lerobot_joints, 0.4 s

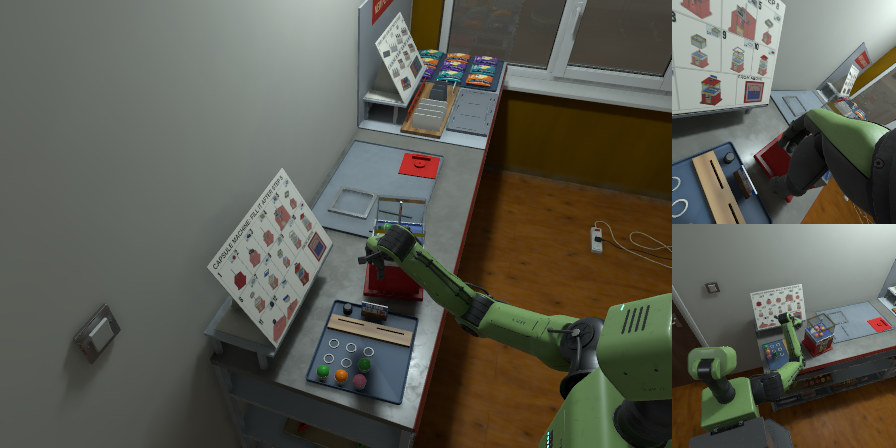R joints 38 33 100 -114 42, 547 -432 247, -2 -3 -100, 54 -84 1, 46, tips 15 16 124, 24 77 125, 6 77 125, -10 40 66. Torso joints 719. Base. Camera 335 426 1210, 26 -69 -67, -94 -34 -2
{"j1.pos": 37.6, "j2.pos": 33.3, "j3.pos": 99.6, "j4.pos": -113.5, "j5.pos": 41.9, "grip.pos": 48, "thumb_x.pos": 14.6, "thumb_y.pos": 16.1, "thumb_z.pos": 124.2, "index_x.pos": 24.1, "index_y.pos": 77.3, "index_z.pos": 125.2, "middle_x.pos": 6.4, "middle_y.pos": 77.1, "middle_z.pos": 125.4, "ring_x.pos": -10.1, "ring_y.pos": 40.2, "ring_z.pos": 65.6, "t1.pos": 719.4, "forward.pos": 0.0, "left.pos": 0.0, "turn_left.pos": 0.0}

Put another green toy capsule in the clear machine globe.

{"j1.pos": 28.1, "j2.pos": 25.7, "j3.pos": 105.5, "j4.pos": -110.4, "j5.pos": 43.9, "grip.pos": 48, "thumb_x.pos": 14.6, "thumb_y.pos": 16.0, "thumb_z.pos": 124.2, "index_x.pos": 24.1, "index_y.pos": 77.5, "index_z.pos": 125.2, "middle_x.pos": 6.4, "middle_y.pos": 76.8, "middle_z.pos": 125.3, "ring_x.pos": -10.1, "ring_y.pos": 40.1, "ring_z.pos": 65.5, "t1.pos": 719.4, "forward.pos": 0.0, "left.pos": 0.0, "turn_left.pos": 0.0}
